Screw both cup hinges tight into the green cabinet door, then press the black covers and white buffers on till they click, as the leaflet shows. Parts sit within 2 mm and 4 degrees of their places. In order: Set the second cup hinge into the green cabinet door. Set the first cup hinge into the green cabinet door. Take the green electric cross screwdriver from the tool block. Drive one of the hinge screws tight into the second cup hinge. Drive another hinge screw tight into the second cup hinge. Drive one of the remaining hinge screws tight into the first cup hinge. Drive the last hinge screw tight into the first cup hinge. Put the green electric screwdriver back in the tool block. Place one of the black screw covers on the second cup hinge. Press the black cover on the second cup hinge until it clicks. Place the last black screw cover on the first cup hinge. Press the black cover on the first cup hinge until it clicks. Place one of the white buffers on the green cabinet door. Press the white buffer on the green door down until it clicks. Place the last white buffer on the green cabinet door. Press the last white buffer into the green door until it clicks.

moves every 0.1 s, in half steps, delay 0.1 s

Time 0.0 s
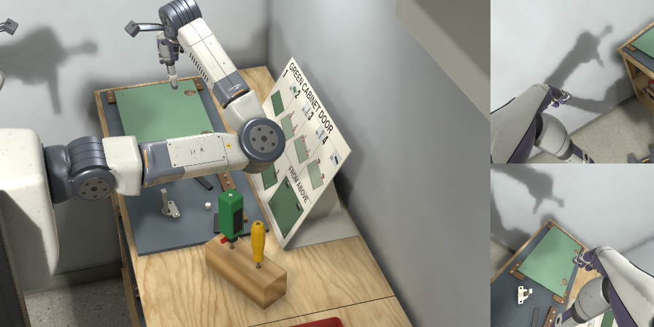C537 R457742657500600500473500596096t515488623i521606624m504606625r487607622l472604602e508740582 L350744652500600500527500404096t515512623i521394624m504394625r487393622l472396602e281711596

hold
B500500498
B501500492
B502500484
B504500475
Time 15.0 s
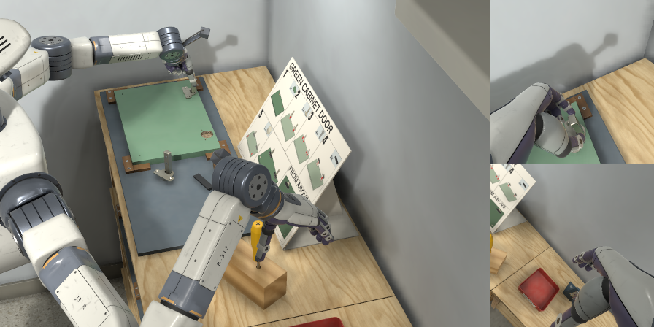C537 R521742512500600500586500551096t515488623i521606624m504606625r487607622l472604602e462740443 L462808757532595507527498404018t515477624i515429625m507457574r490460566l479461559e381751689

L500480500l500500501
L500466500
L500458500t500501500
L498452490498504502500
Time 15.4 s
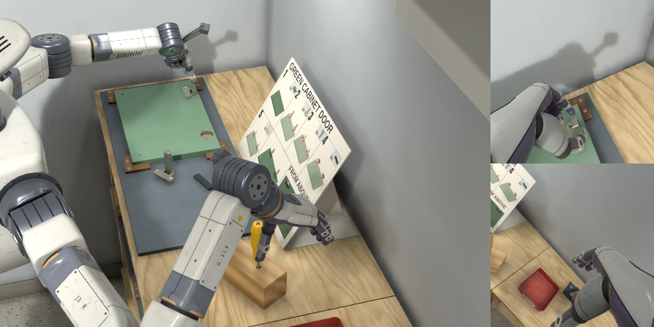C537 R521742512500600500586500551096t515488623i521606624m504606625r487607622l472604602e462740443 L462803757532595507528498404022t515479624i515427625m507456574r490460566l479461560e380749690

L498450476499512504500
L496454450499520506500e458474515
L491460422500526510500
L490470398498530512500
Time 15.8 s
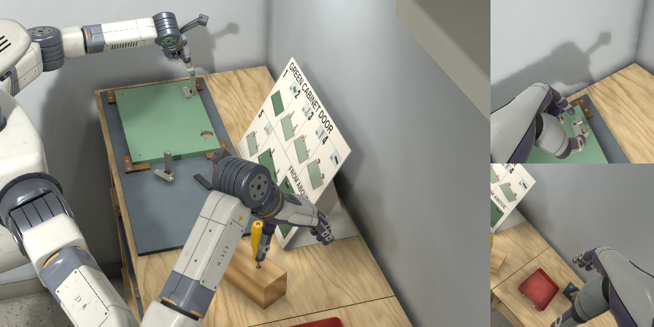C537 R521742512500600500586500551096t515488623i521606624m504606625r487607622l472604602e462740443 L461795751530595504519498402022t515479624i515427625m507456574r490460566l479461560e376746691

L488478387498534512500
L489486384498534511500
L489492382500534510500
L491496382500534512500e466490503
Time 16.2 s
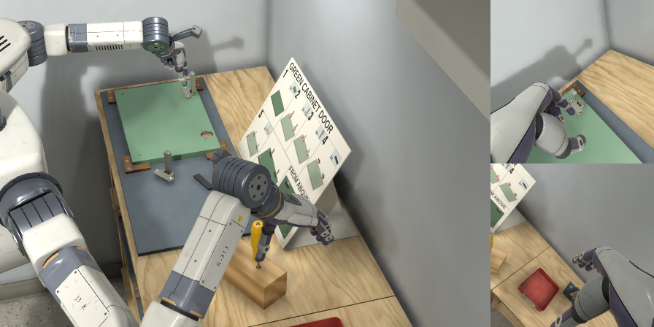C537 R521742512500600500586500551096t515488623i521606624m504606625r487607622l472604602e462740443 L458791727522598498495499400022t515479624i515427625m507456574r490460566l479461560e363743694

L489498380502534512500
L491500382502534512500
L489504380502534512500
L491508380502534512500
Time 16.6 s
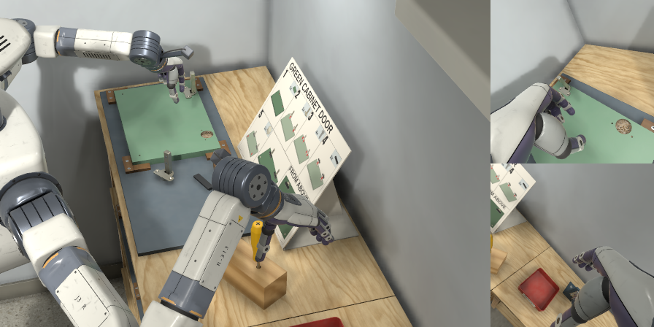C537 R521742512500600500586500551096t515488623i521606624m504606625r487607622l472604602e462740443 L456791707514599496476500403022t515479624i515427625m507456574r490460566l479461560e360742694

L489510382502534512500
L491512382504534512500e514500500
L489516382504534512500
L490518388506532509500
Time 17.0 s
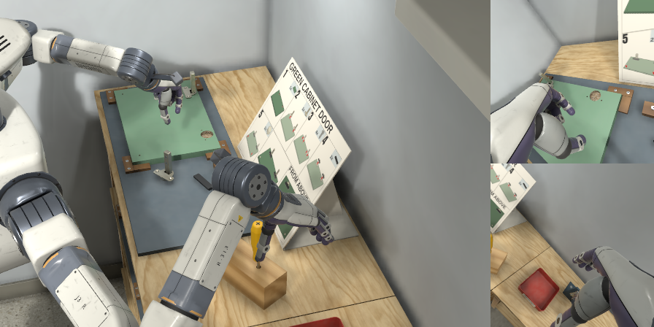C537 R521742512500600500586500551096t515488623i521606624m504606625r487607622l472604602e462740443 L454793684506600497455500411022t515479624i515427625m507456574r490460566l479461560e361743694

L492522400503530508500
L493524420503524506500
L495526446503518506500
L497522470503510504500
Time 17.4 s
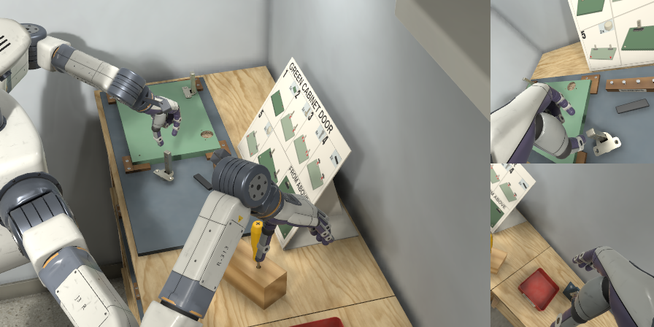C537 R521742512500600500586500551096t515488623i521606624m504606625r487607622l472604602e462740443 L452797665501600500439500421022t515479624i515427625m507456574r490460566l479461560e367746693

L500512488
hold
L500500500
hold
L500502500t500495500i500505500
L500516500
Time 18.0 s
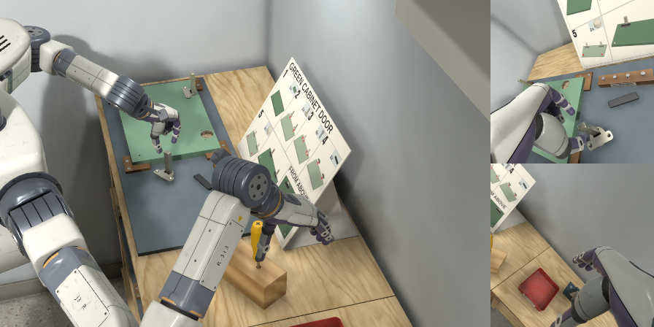C537 R521742512500600500586500551096t515488623i521606624m504606625r487607622l472604602e462740443 L452799664500600500437500422022t515479624i515427625m507456574r490460566l479461560e368747693

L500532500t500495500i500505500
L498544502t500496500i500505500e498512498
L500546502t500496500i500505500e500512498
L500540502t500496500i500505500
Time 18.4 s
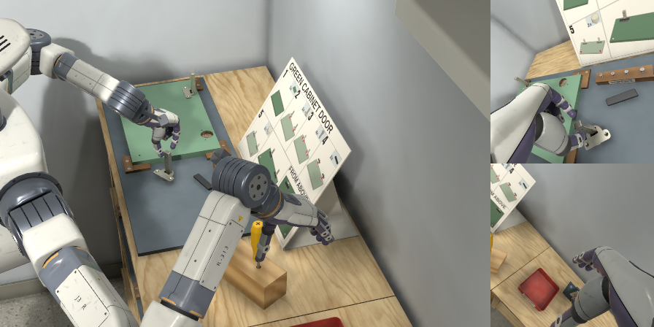C537 R521742512500600500586500551096t515488623i521606624m504606625r487607622l472604602e462740443 L452804664500600500437500422014t515474624i515433626m507456574r490460566l479461560e367749692

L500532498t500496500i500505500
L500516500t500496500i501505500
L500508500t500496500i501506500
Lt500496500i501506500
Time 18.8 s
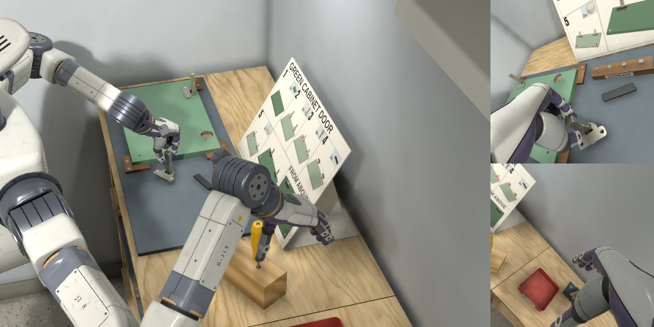C537 R521742512500600500586500551096t515488623i521606624m504606625r487607622l472604602e462740443 L452810664500600500437500422006t515469624i515439626m507456574r490460566l479461560e368751692

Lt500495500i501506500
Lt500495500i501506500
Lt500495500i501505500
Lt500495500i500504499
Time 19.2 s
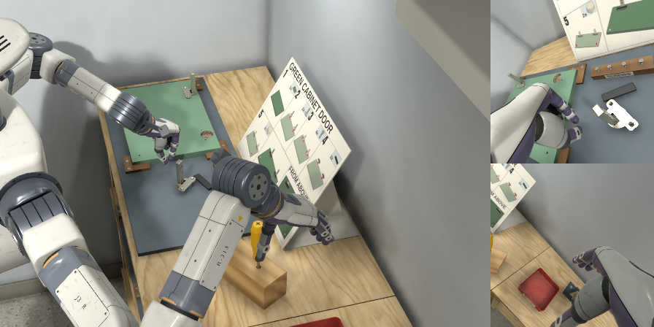C537 R521742512500600500586500551096t515488623i521606624m504606625r487607622l472604602e462740443 L452810664500600500437500422000t515463624i517447626m507456574r490460566l479461560e368751692

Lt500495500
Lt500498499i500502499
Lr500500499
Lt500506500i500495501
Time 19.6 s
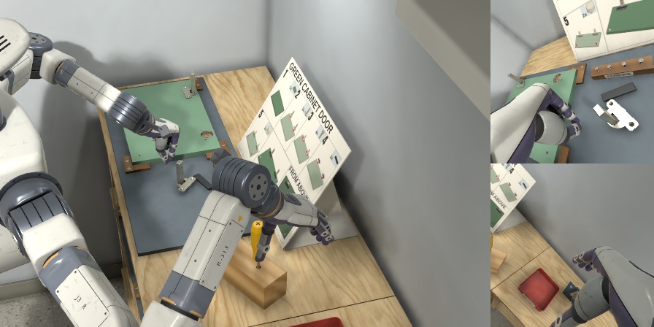C537 R521742512500600500586500551096t515488623i521606624m504606625r487607622l472604602e462740443 L452810664500600500437500422000t515460625i517448626m507456574r490460566l479461560e368751692

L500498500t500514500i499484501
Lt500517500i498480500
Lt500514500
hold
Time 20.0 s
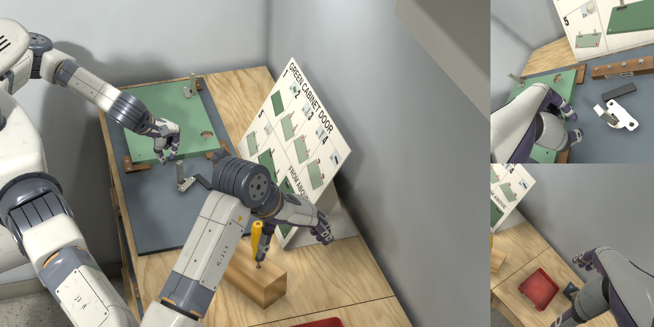C537 R521742512500600500586500551096t515488623i521606624m504606625r487607622l472604602e462740443 L452810664500600500437500422011t515472625i516436626m507456574r490460566l479461560e368751692

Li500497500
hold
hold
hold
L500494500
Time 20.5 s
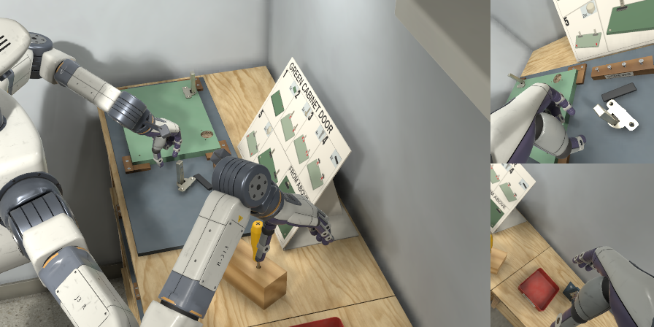C537 R521742512500600500586500551096t515488623i521606624m504606625r487607622l472604602e462740443 L452810664500600500437500422023t515480625i515428626m507456574r490460566l479461560e368751692

L500480500
L500464500
L500456500
L500456498
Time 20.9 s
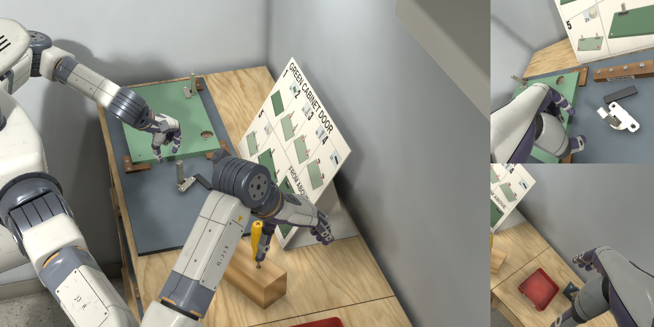C537 R521742512500600500586500551096t515488623i521606624m504606625r487607622l472604602e462740443 L452806664500600500437500422023t515480625i515428626m507456574r490460566l479461560e367750692

L500464500
L500474500
L500486500r500500501
hold
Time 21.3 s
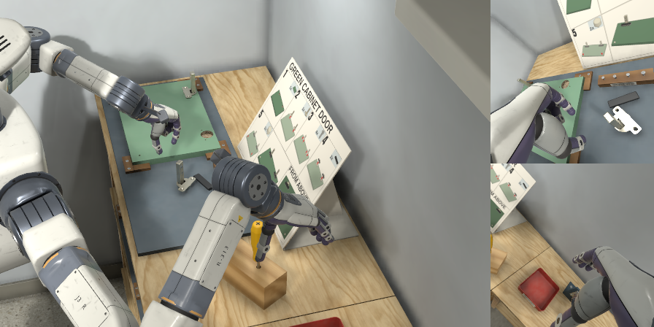C537 R521742512500600500586500551096t515488623i521606624m504606625r487607622l472604602e462740443 L452799664500600500437500422023t515480625i515428626m507456574r490460566l479461560e367747693

hold
hold
L509492492505496507500t500502500i500497500
L517486481510492515500e565488491
L529486467516488522500
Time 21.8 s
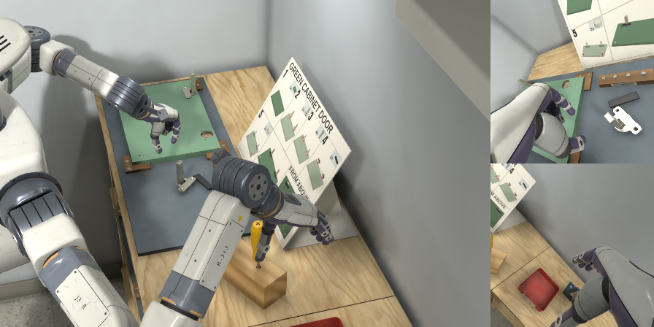C537 R521741512500600500586500551096t515488623i521606624m504606625r487607622l472604602e462740443 L452799663499600501438500422023t515480625i515427626m507456574r490460566l479461560e369747692

L536492460519484527500
L539502455519484529500e630490452
L536508460519484527500e618478450
L524512472516488522500e585476460
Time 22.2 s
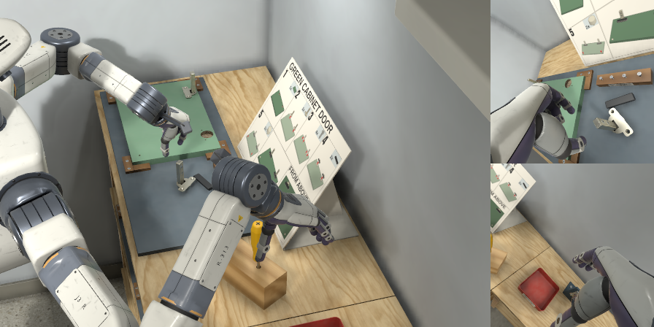C537 R521742512500600500586500551096t515488623i521606624m504606625r487607622l472604602e462740443 L457797657482598511445499416026t515481625i515425626m507456574r490460566l479461560e390745687

L514512484510492515500e554484471
L505508493506496509500
hold
hold
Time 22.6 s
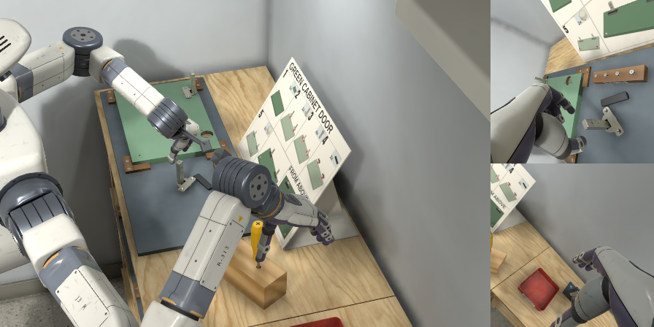C537 R521742512500600500586500551096t515488623i521606624m504606625r487607622l472604602e462740443 L460799653470594517451500413026t515481625i515425626m507456574r490460566l479461560e403742680

hold
L502516500t500494500i500506500e502496500
L502534500e504490499
L502546500t500494500i500506500e511486494
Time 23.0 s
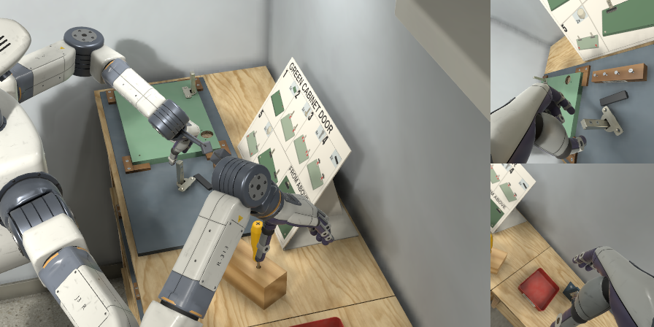C537 R521742512500600500586500551096t515488623i521606624m504606625r487607622l472604602e462740443 L460801653470594517451500413022t515479625i515427626m507456574r490460566l479461560e403742680

L500546502t500495500i500506500e509490494
L500540500t500495500i500506500e506498497
L500530500t500495500i500506500e504504497
L500518500t500495500i500507500
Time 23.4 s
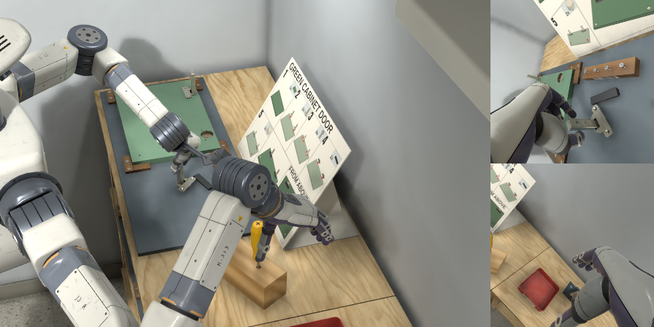C537 R521742512500600500586500551096t515488623i521606624m504606625r487607622l472604602e462741443 L460809653470594517451500413011t515472625i515436626m507456574r490460566l479461560e405740679

Lt500495500i500507500
Lt500495500i501507500
Lt500498499i501503499
Lt500494498i501507497m500500499r500500498l500500499
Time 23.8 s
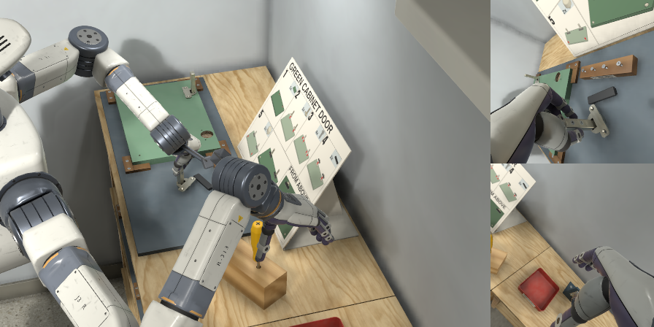C537 R521742512500600500586500551096t515488623i521606624m504606625r487607622l472604602e462740443 L460810653470594517451500413006t515469625i516440627m507456574r490460566l479461560e405741679

Lt501491497i502510496m500500497r500500497l501500497
hold
L500492502500506500500i501509497m500500497r500500497
L501478504500516500500m500500497r500500497l501500498
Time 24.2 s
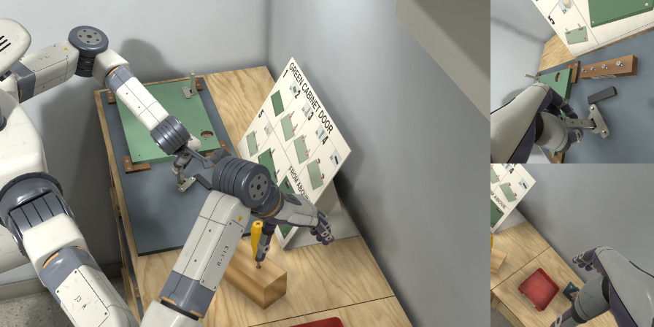C537 R521742512500600500586500551096t515488623i521606624m504606625r487607622l472604602e462740443 L460810653470594517451500413005t515468624i516441626m507456572r491460564l479461557e405741679

L505466515500534500500m500500497l500500498
L509464531500552500500m500500497r499500497l500500498
L511468545498568500500m500500497r499500497l500500498
L515472552498574500500e412464545
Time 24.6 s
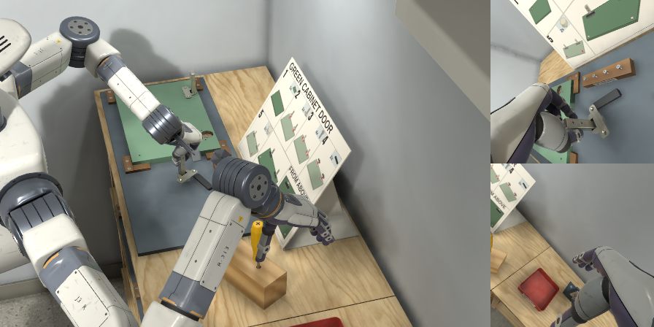C537 R521742512500600500586500551096t515488623i521606624m504606625r487607622l472604602e462740443 L462805657475594524430500428005t515468624i516441625m507456568r490460560l479461555e400736682

L515476556498576498500m500500497r500499497l500499498e404468542
L515480556500576498500e403470536
L515482556500576498500m500500497l500499498
L516484558500578500500
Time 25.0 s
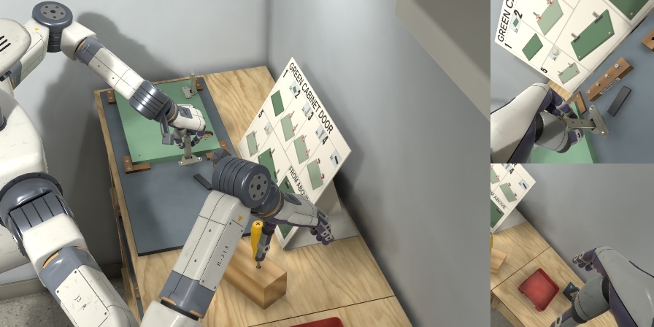C537 R521741512500600500586500551096t515488623i521606624m504606625r487607622l472604602e462741443 L465800668490594533404500471005t515468624i516441625m507456565r490459557l478460553e384730690

L514488561498576500500m500499498r500499499l500499499
L514490563498578500500e439478510
L514492561498572498500e466464502
L515492552498562498500t501491497r500499499e484466499
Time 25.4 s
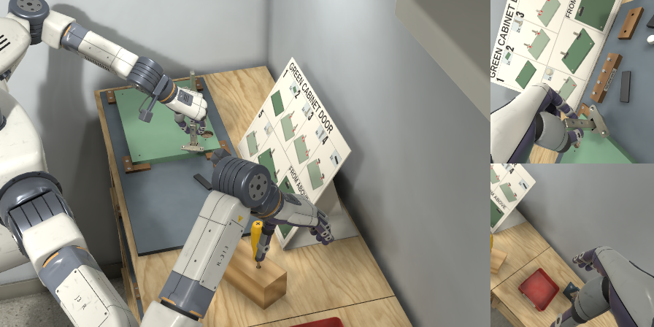C537 R521741512500600500586500551096t515488623i521606624m504606625r487607622l472604602e462741443 L469798679506594534402498521005t515468624i516441625m507455563r490458557l478459551e369727693

L513494544498550498500e490490500
L515492540500548498500e492524503
L513496542500550500500e495554505
L511498545500552500500e503568504
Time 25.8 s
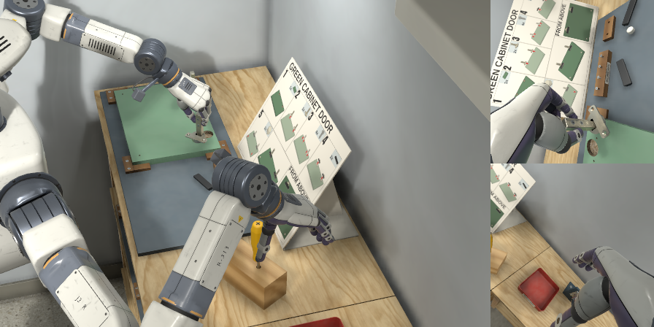C537 R521742512500600500586500551096t515488623i521606624m504606625r487607622l472604602e462740443 L472797687517594529415499553005t515468624i516441625m507455563r490458556l478458551e367724694

Re500498500 L512500549500558500500e520566499
L515504554500564500500
L517506554500568500500
L516510548500562498500
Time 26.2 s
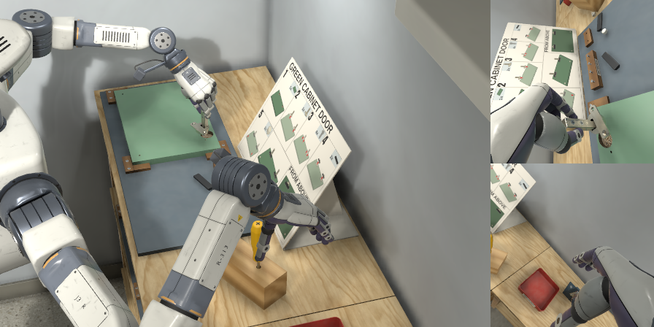C537 R521741512500600500586500551096t515488623i521606624m504606625r487607622l472604602e462740443 L475797697527594520441499581005t515468624i516441625m507455563r490458556l478458551e370736693

L512514537500552498500
L506516523500538500500
L502514512500524500500
hold
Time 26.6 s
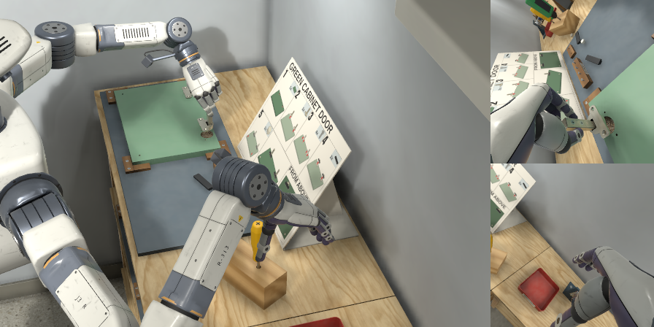C537 R521742512500600500586500551096t515488623i521606624m504606625r487607622l472604602e462740443 L477800703533594509471500596005t515468624i516441625m507455563r490458556l478458551e386743689

hold
L500500500502500502500
L500500500
hold
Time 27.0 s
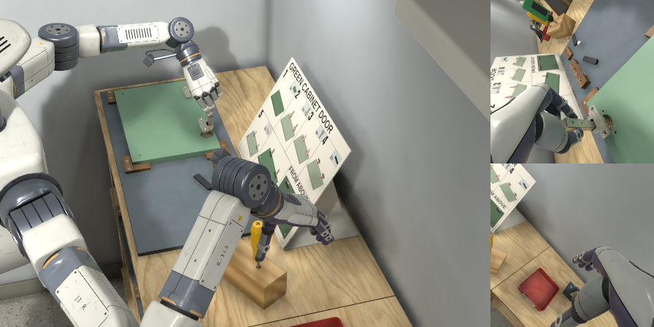C537 R521742512500600500586500551096t515488623i521606624m504606625r487607622l472604602e462740443 L477801703533594509473500596005t515468624i516441625m507455563r490458556l478458551e386743688

hold
L500508502498500502500
L503520504497502505500
L502530502495502507500
